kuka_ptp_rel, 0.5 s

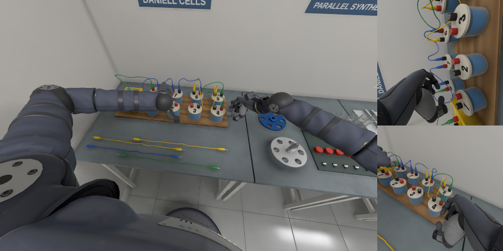R joints 73 31 -88 87 73 -40 43, 594 -5 146, -18 39 -90, 92 40 -1, 9, tips 18 30 106, 18 64 107, 7 44 74, -10 41 66, -21 39 59. L joints 67 55 -91 109 9 -81 36, 581 361 152, 21 77 -60, -97 26 0, 9, tips 18 -30 106, 18 -64 107, 7 -44 74, -10 -40 66, -22 -39 59. Torso joints 791. Base. Camera 120 26 644, 56 21 -80, 35 -94 0

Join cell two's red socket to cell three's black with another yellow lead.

R: PTP_REL {A1 0.49, A2 -3.35, A3 -6.75, A4 13.68, A5 -29.60, A6 -19.59, A7 24.54}
R: GRIP(9.2)
L: PTP_REL {A1 -4.77, A2 8.07, A3 -0.29, A4 9.61, A5 2.93, A6 -5.89, A7 13.74}
